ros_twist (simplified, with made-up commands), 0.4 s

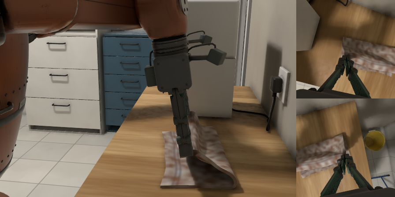R 671 -103 803, 17 1 -99, 4 -100 0, 3. L 657 134 803, 17 1 -99, 4 -100 0, 3. Camera 687 -682 1064, -15 95 -28, 99 15 0

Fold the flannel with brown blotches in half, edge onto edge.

right_twist: {linear: {x: -0.026, y: -0.009, z: -0.028}, angular: {x: 0.00, y: 0.01, z: 0.00}}
right_gripper: {position: 0.000}
left_twist: {linear: {x: -0.034, y: -0.010, z: -0.028}, angular: {x: 0.00, y: 0.01, z: 0.00}}
left_gripper: {position: 0.000}
